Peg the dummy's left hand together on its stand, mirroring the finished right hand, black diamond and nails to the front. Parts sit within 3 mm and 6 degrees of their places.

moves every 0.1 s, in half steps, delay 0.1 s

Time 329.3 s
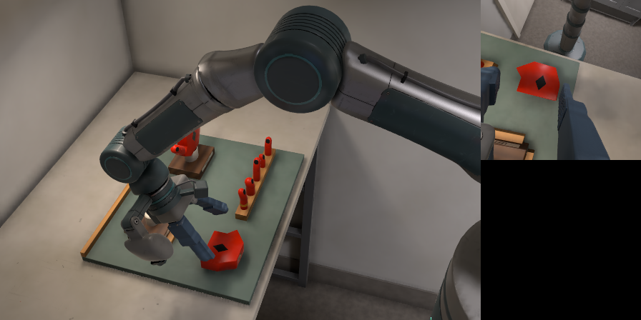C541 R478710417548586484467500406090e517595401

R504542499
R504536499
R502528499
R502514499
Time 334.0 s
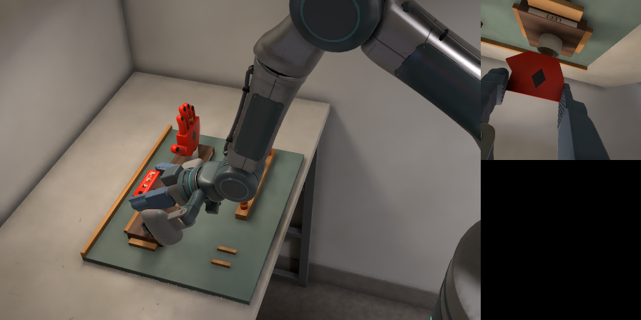C541 R442697441419553527467498406081e528576406

R502512499
R504506499
hold
hold
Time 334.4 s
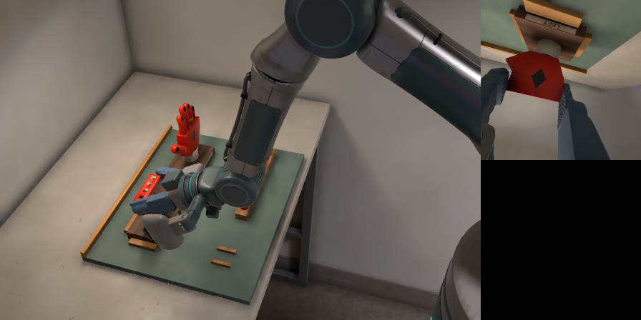C541 R442698441419552527467498406081e528577407

R502500499
hold
hold
R502500499499500498510
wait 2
R502496499
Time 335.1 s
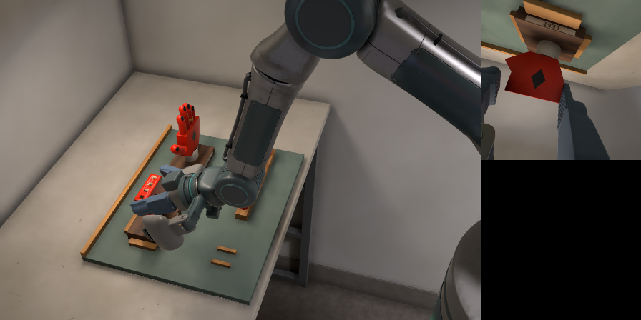C541 R442699441420553527467498406090e528577406

R501496497
R500496496
R508492493
R520484490
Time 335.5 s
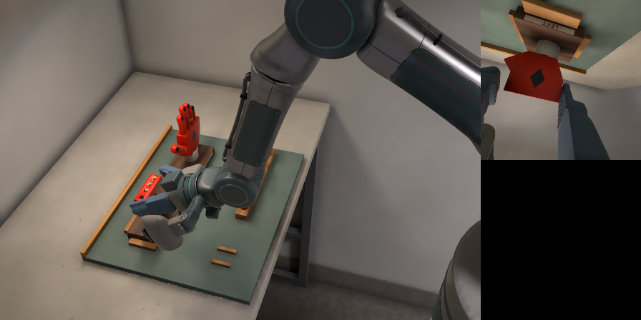C541 R443698440420553527467498406090e528577406

R530478489
R531476490
R523474493
R511474496
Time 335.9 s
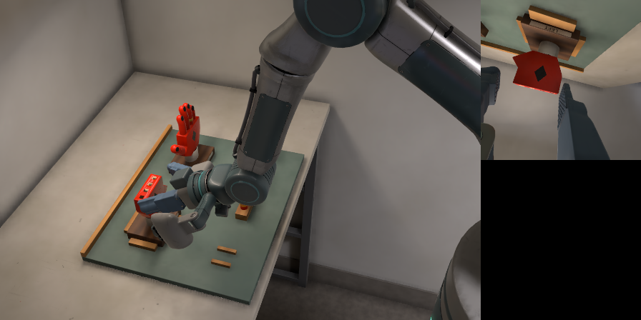C541 R448694438420553527467498406090e531572405

R504478499
hold
hold
hold
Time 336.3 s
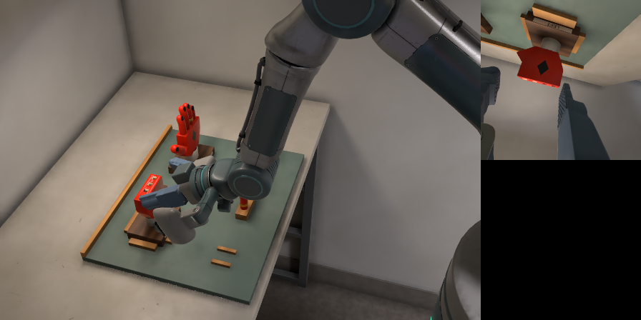C541 R448692438420553527467498406090e532570405

hold
R502496499
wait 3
R521500509506492489460
R542502520514484475460
R563502534525472459460
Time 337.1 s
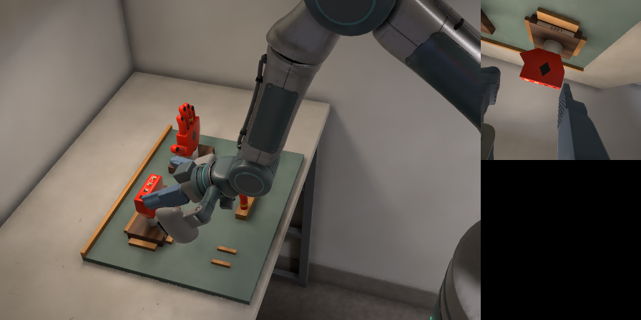C541 R452692440423558525472505404090e535567406

R573504538531462442500
R577504538533456431500
R578504537535454426500
R576504539539454426460
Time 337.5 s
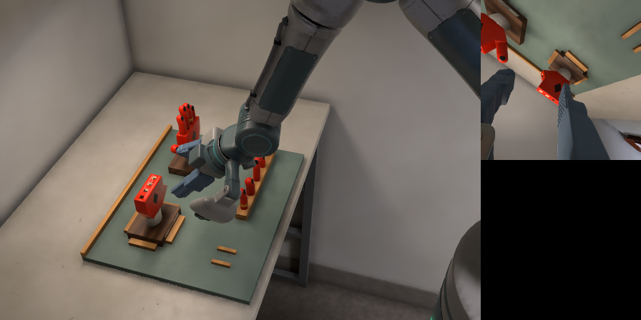C541 R467694448447582521510531405050e543559408

R573502541540454424482
R575502539540454424500
R575502541540454424500
R577502544540454426500
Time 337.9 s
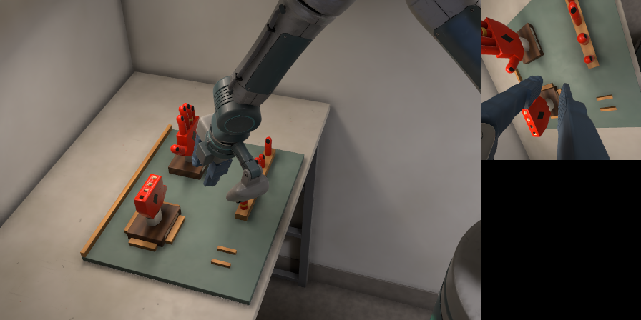C541 R482694457486593534558536427032e542559405

R579502545538454426500
R579506544534456430500
R574514543527458438500
R559526534519468452500
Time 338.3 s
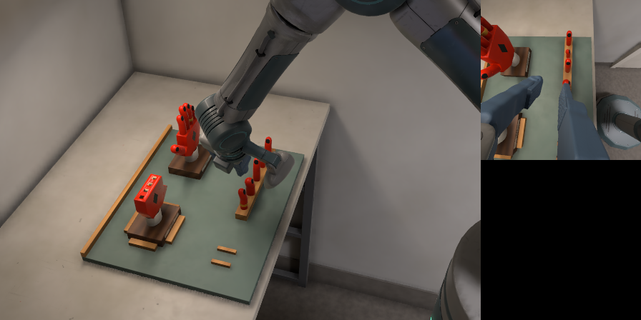C541 R500696467517581557591509460032e536564405

R540536521511478466500
R519540509505488482500
R509536501
R503522497
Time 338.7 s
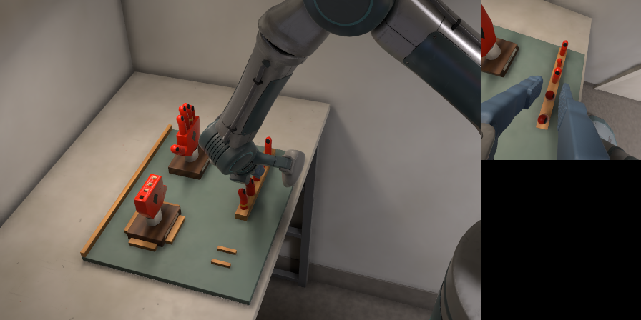C541 R503703470521577561595500468032e532572407

hold
hold
hold
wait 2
R501518502
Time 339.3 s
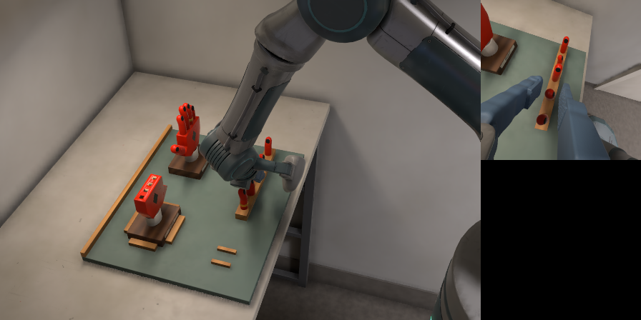C541 R503704469521577561595500467032e531572407

R499536504503502501500
R499544504
R498536501
R501522497
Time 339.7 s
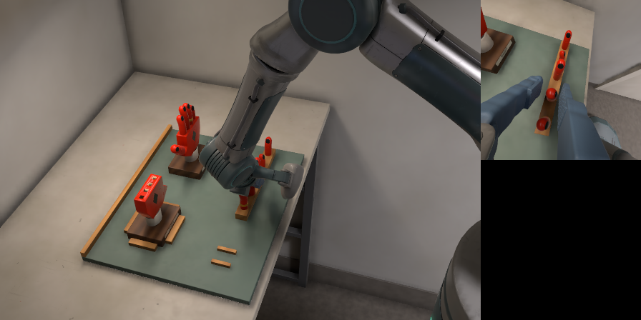C541 R503712470522576561594500466032e528579409

hold
hold
hold
hold
R502498499500500500467
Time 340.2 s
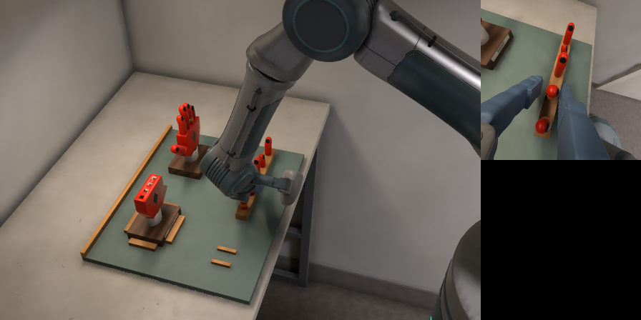C541 R503714470521576561594501467032e527580409

hold
hold
R502496499
R502494499
